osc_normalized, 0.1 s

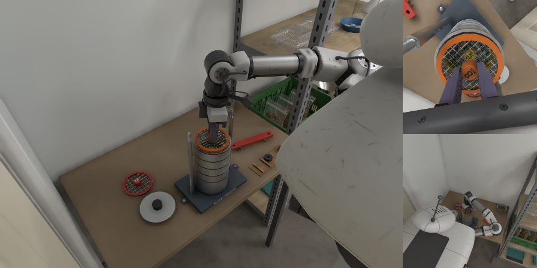R 585 -4 234, 2 6 -100, -86 51 1, 24. Base. Camera 116 394 809, 58 -44 -68, -62 -79 -2

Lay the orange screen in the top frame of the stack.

[0.001, 0.001, -0.036, 0.000, 0.000, 0.000, 1.00, 0.000, 0.000, 0.000]
